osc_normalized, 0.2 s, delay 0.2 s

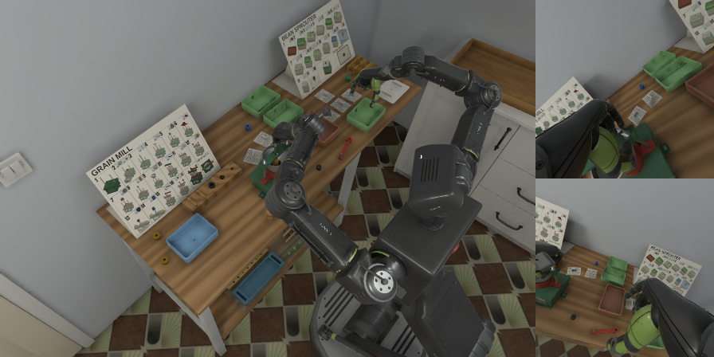R 439 -311 320, 4 25 -97, 98 -18 -1, 53, tips 15 0 125, 15 92 125, 7 44 74, -10 40 66, -21 39 60. L 571 -60 186, 6 0 -100, -100 1 -6, 15, tips 17 -25 107, 17 -68 108, 6 -43 73, -10 -40 65, -22 -40 58. Base. Camera -21 680 1287, 40 -43 -81, -75 -67 -1

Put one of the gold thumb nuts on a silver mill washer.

[0.000, 0.000, 0.000, 0.000, 0.000, 0.000, -0.10, 0.000, 0.000, 0.000, 0.000, 0.000, 0.000, 0.000, 0.000, 0.000, 0.000, 0.000, 0.000, 0.000, 0.000, 0.000, -0.001, 0.002, 0.055, 0.000, 0.000, 0.000, 0.68, 0.000, 0.000, 0.000, 0.000, 0.000, 0.000, 0.000, 0.000, 0.000, 0.000, 0.000, 0.000, 0.000, 0.000, 0.000, 0.000, 0.000, 0.000]
